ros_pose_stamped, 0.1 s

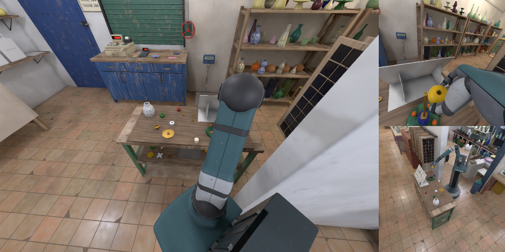R 410 -488 315, 50 -1 -87, -2 -100 -1, 31, tips 15 14 124, 15 75 125, 6 45 63. Base. Head -37 46. Camera 5 123 854, 55 -42 -72, -60 -80 0
pose: {position: {x: 0.4102, y: -0.4884, z: 0.3147}, orientation: {x: 0.966, y: -0.011, z: 0.258, w: 0.000}}
gripper: {position: 0.0312}
thumb: {thumb_x: 0.0150, thumb_y: 0.0140, thumb_z: 0.1242}
index: {index_x: 0.0147, index_y: 0.0753, index_z: 0.1254}
middle: {middle_x: 0.0061, middle_y: 0.0449, middle_z: 0.0629}
base: {forward: 0.0000, left: 0.0000, turn_left: 0.000}
head: {pan: -0.644, tilt: 0.804}

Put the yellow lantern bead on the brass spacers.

pose: {position: {x: 0.4091, y: -0.4953, z: 0.3077}, orientation: {x: 0.965, y: -0.015, z: 0.261, w: 0.004}}
gripper: {position: 0.0159}
thumb: {thumb_x: 0.0154, thumb_y: 0.0281, thumb_z: 0.1224}
index: {index_x: 0.0162, index_y: 0.0617, index_z: 0.1233}
